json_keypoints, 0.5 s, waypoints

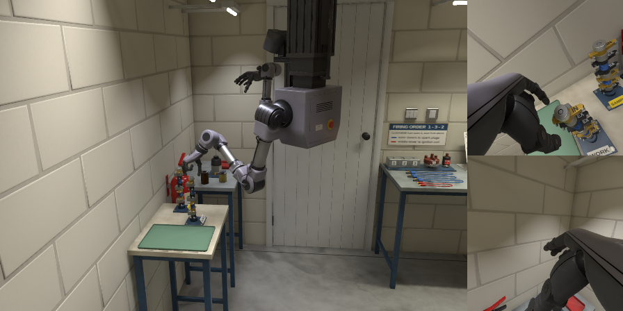R 579 -122 691, 45 50 -74, 89 -24 38, 96, tips 15 -12 123, 26 105 124, 5 106 125, -16 106 122, -40 102 103. L 469 345 286, 0 -1 -100, -69 -72 1, 35, tips 15 -12 125, 24 -81 126, 5 -44 74, -11 -40 66, -27 -38 59. Base. Camera -1016 1383 912, 71 -64 -28, -67 -74 -2
{"right": {"points": [524.3, -181.5, 779.4, 527.1, -107.6, 668.5, 630.5, -136.0, 712.8], "thumb": [15.0, -12.0, 123.1], "index": [25.9, 105.4, 124.4], "middle": [5.0, 106.3, 125.3], "ring": [-16.1, 106.2, 121.7], "little": [-39.7, 102.0, 103.2]}, "left": {"points": [469.0, 345.5, 406.1, 449.7, 324.7, 286.3, 487.9, 364.7, 286.0], "thumb": [15.2, -12.0, 124.5], "index": [23.6, -81.1, 125.8], "middle": [5.0, -43.5, 74.1], "ring": [-11.3, -39.8, 65.6], "little": [-27.1, -38.0, 59.1]}, "base": [0.0, 0.0, 0.000]}

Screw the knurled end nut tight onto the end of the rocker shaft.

{"right": {"points": [524.4, -181.4, 779.4, 527.1, -107.5, 668.5, 630.5, -135.8, 712.8]}, "left": {"points": [484.6, 340.1, 407.3, 471.3, 315.4, 287.4, 497.0, 364.7, 287.3], "thumb": [15.3, -12.1, 124.6], "index": [23.8, -81.6, 125.8], "middle": [5.0, -43.5, 74.2], "ring": [-11.4, -39.8, 65.7], "little": [-27.4, -37.9, 59.2]}, "base": [0.2, 0.0, 0.000]}
